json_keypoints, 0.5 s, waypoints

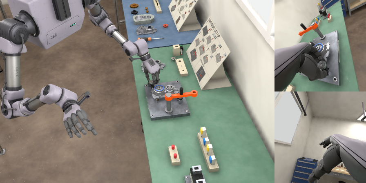R 569 -330 464, 88 -15 -44, 32 -50 80, 96, tips 15 -12 123, 26 105 124, 5 106 125, -16 106 122, -40 102 103. L 293 381 85, 0 0 -100, -98 20 0, 38, tips 15 -21 124, 23 -74 125, 5 -72 125, -11 -40 66, -27 -38 59. Base. Camera 1238 -794 1333, -51 56 -66, 78 63 -7
{"right": {"points": [462.9, -311.7, 517.5, 550.7, -300.7, 417.8, 587.3, -359.1, 511.1], "thumb": [15.0, -12.1, 123.1], "index": [25.9, 105.4, 124.4], "middle": [5.0, 106.3, 125.3], "ring": [-16.1, 106.2, 121.7], "little": [-39.7, 102.0, 103.2]}, "left": {"points": [292.4, 380.7, 205.0, 264.4, 386.4, 84.9, 320.8, 375.0, 85.0], "thumb": [15.3, -20.8, 124.5], "index": [23.0, -74.3, 125.2], "middle": [5.0, -72.4, 125.3], "ring": [-11.3, -40.3, 65.9], "little": [-27.1, -37.8, 59.3]}, "base": [0.0, 0.0, 0.000]}

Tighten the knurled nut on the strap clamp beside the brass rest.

{"right": {"points": [462.7, -312.7, 517.6, 550.4, -301.5, 417.9, 587.2, -359.9, 511.2]}, "left": {"points": [292.5, 379.8, 202.5, 272.2, 361.4, 82.5, 313.1, 398.3, 82.5], "thumb": [15.3, -21.5, 124.3], "index": [22.9, -71.7, 124.9], "middle": [5.0, -72.5, 125.1], "ring": [-11.3, -40.4, 65.2], "little": [-27.1, -37.8, 60.2]}, "base": [0.0, -0.3, 0.000]}
